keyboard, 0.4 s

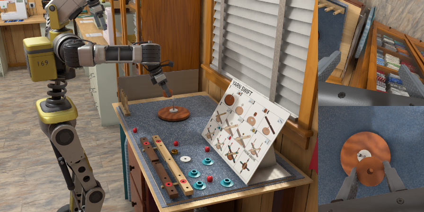R 27 624 1667, 41 91 10, 22 0 -97, 44. L -335 341 2002, 23 97 11, -43 0 90, 110. Base. Camera 778, -1 39 92, 100 2 0

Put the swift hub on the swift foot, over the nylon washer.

R> a6 f8 w19 x10
